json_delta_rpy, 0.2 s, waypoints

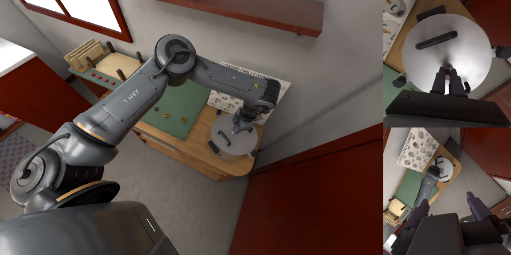R 450 -13 745, 16 11 -98, -31 -94 -16, 94. L 573 100 201, 0 0 -100, -64 -77 0, 15. Base. Head 47 63. Camera 203 46 790, 31 33 -89, 73 -68 0

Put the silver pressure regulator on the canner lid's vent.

{"left": {"rotation": {"roll": 0.1, "pitch": -0.1, "yaw": -0.1}, "grip": 0.58}}
